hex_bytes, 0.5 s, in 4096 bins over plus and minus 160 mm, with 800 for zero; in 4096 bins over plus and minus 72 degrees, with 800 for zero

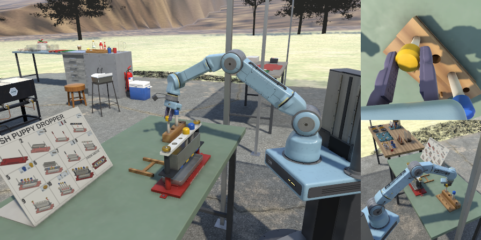R -82 466 1382, -28 94 -20, -58 0 81, 28. Camera 596, -1 33 94, 100 2 0

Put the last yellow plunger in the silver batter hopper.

84B800730800800800BAD
